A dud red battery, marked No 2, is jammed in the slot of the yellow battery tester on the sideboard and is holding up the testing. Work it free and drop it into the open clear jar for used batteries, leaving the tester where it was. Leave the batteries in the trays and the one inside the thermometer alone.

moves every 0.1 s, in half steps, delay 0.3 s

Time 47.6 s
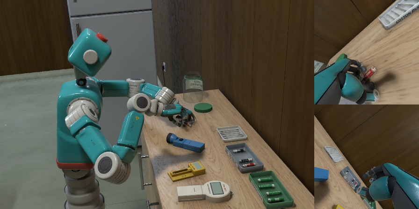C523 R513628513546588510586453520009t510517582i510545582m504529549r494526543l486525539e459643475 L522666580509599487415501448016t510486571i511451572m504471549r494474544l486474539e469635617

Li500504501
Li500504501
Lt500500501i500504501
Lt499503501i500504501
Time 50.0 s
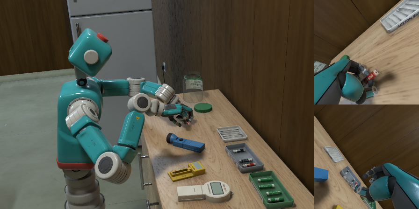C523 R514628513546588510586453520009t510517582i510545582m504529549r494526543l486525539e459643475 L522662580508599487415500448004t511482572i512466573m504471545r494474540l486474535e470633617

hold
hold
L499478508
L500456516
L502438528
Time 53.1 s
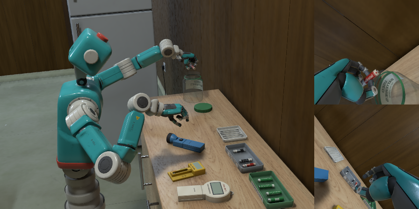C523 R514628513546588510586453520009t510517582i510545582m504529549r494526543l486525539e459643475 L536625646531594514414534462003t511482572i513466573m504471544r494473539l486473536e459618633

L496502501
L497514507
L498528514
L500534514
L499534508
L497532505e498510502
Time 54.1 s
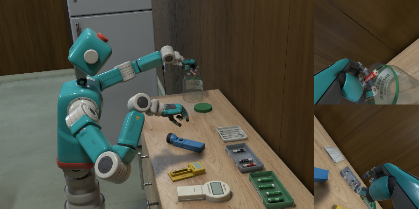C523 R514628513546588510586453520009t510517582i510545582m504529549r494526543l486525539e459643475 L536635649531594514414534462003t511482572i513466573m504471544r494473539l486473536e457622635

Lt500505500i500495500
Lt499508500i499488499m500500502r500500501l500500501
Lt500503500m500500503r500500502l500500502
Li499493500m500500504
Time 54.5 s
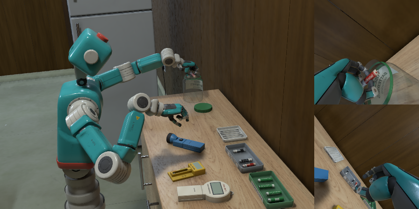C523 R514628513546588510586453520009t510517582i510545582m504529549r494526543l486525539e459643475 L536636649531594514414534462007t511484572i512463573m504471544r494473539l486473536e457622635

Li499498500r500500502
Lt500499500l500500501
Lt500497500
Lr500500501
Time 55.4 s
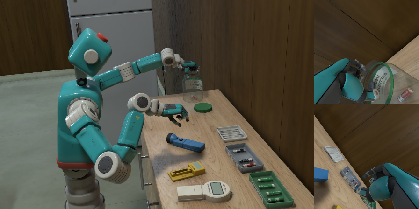C523 R514628513546588510586453520009t510517582i510545582m504529549r494526543l486525539e459643475 L536636649531594514414534462013t511485572i511453573m504471549r494473543l486474539e457622635

L475438483t499507500i499494500
L450446465501504496500
L430458450501506494500
L423470445503508493500t500506500i500494500
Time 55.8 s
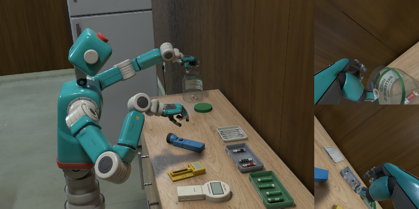C523 R514628513546588510586453520009t510517582i510545582m504529549r494526543l486525539e459643475 L535626648532594514414535463015t511486572i511452573m504471549r494474543l486474539e457618635

L430478450503506493500t500505500i500494500
L448484461501504496500t500505500i500494500
L466488473500504498500t500503500e483492507
L482494487
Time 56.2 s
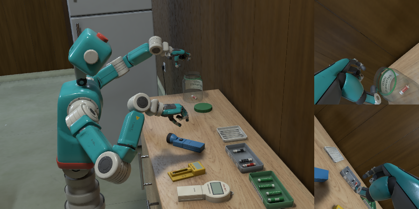C523 R514628513546588510586453520009t510517582i510545582m504529549r494526543l486525539e459643475 L522618638537592514414539467026t510494572i510445573m504471549r494474543l486474539e446618642

hold
hold
hold
L498498498
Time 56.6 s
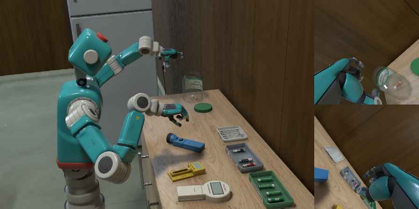C523 R514628513546588510586453520009t510517582i510545582m504529549r494526543l486525539e459643475 L516616634538591514414541469032t510497572i510440573m504471549r494474543l486474539e443617643

hold
hold
hold
hold
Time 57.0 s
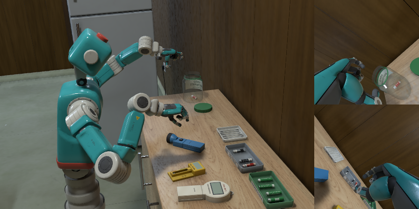C523 R514628513546588510586453520009t510517582i510545582m504529549r494526543l486525539e459643475 L516616634538591514414541469032t510498572i510440573m504471549r494474543l486474539e443617643

hold
hold
hold
hold
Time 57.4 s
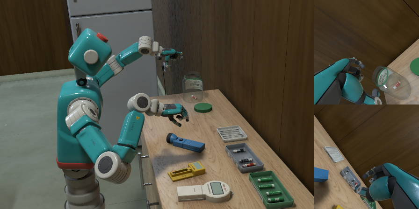C523 R514628513546588510586453520009t510517582i510545582m504529549r494526543l486525539e459643475 L516616634538591514414541469032t510498572i510440573m504471549r494474543l486474539e443617643

done
